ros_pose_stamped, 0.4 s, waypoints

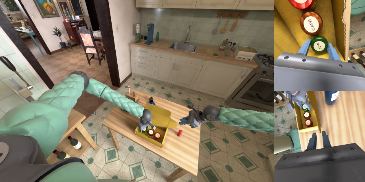R 607 -156 981, 9 54 -84, 99 -17 -1, 19. L 562 98 801, -1 0 -100, -77 64 1, 55. Base. Camera 145 24 1625, 70 23 -67, 31 -95 0
right_pose: {position: {x: 0.6065, y: -0.1557, z: 0.9810}, orientation: {x: -0.732, y: -0.618, z: -0.217, w: 0.187}}
right_gripper: {position: 0.0195}
left_pose: {position: {x: 0.5617, y: 0.0981, z: 0.8009}, orientation: {x: 0.427, y: -0.904, z: -0.002, w: 0.002}}
left_gripper: {position: 0.0555}
base: {forward: 0.0000, left: 0.0000, turn_left: 0.000}

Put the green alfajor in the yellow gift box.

right_pose: {position: {x: 0.6063, y: -0.1558, z: 0.9811}, orientation: {x: -0.732, y: -0.618, z: -0.217, w: 0.186}}
left_pose: {position: {x: 0.5615, y: 0.0980, z: 0.7987}, orientation: {x: 0.427, y: -0.904, z: 0.001, w: 0.003}}
left_gripper: {position: 0.0735}
